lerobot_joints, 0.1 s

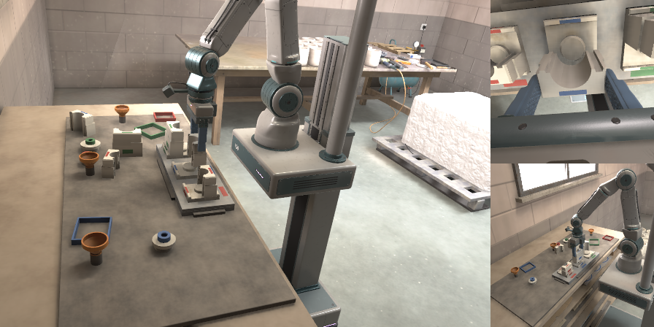R joints 5 6 26 133 -3 41 26, 374 115 133, 0 1 -100, -4 -100 -1, 75. Torso joints 528. Base. Camera 698 1131 614, -38 -81 -45, -92 38 10
{"j1.pos": 5.4, "j2.pos": 5.7, "j3.pos": 26.5, "j4.pos": 133.3, "j5.pos": -3.5, "j6.pos": 41.2, "j7.pos": 26.0, "grip.pos": 68, "t1.pos": 527.9, "forward.pos": 0.0, "left.pos": 0.0, "turn_left.pos": 0.0}

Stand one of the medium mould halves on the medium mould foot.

{"j1.pos": 5.1, "j2.pos": 6.6, "j3.pos": 26.3, "j4.pos": 134.0, "j5.pos": -4.1, "j6.pos": 39.6, "j7.pos": 26.6, "grip.pos": 59, "t1.pos": 528.0, "forward.pos": 0.0, "left.pos": 0.0, "turn_left.pos": 0.0}
